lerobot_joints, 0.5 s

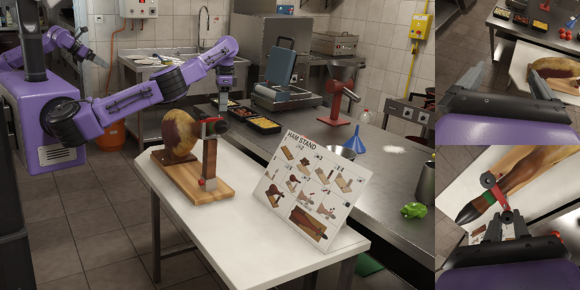R joints 114 23 74 52 69 122 -163, 632 -202 368, 1 0 -100, 51 86 0, 27. L joints 101 116 112 133 70 76 -1, 426 441 435, 82 -1 -58, -1 -100 0, 94. Torso joints 792. Base. Camera -222 -1269 774, 57 73 -38, 80 -60 4
{"right_j1.pos": 114.4, "right_j2.pos": 22.8, "right_j3.pos": 73.8, "right_j4.pos": 52.2, "right_j5.pos": 69.3, "right_j6.pos": 122.1, "right_j7.pos": -163.3, "right_grip.pos": 28, "left_j1.pos": 100.6, "left_j2.pos": 115.8, "left_j3.pos": 112.2, "left_j4.pos": 132.5, "left_j5.pos": 70.2, "left_j6.pos": 75.7, "left_j7.pos": -1.4, "left_grip.pos": 100, "t1.pos": 792.0, "forward.pos": 0.0, "left.pos": 0.0, "turn_left.pos": 0.0}

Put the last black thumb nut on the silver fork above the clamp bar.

{"right_j1.pos": 113.9, "right_j2.pos": 26.7, "right_j3.pos": 75.2, "right_j4.pos": 59.8, "right_j5.pos": 69.2, "right_j6.pos": 120.2, "right_j7.pos": -156.1, "right_grip.pos": 18, "left_j1.pos": 100.6, "left_j2.pos": 115.8, "left_j3.pos": 112.2, "left_j4.pos": 132.5, "left_j5.pos": 70.2, "left_j6.pos": 75.7, "left_j7.pos": -1.4, "left_grip.pos": 100, "t1.pos": 792.0, "forward.pos": 0.0, "left.pos": 0.0, "turn_left.pos": 0.0}
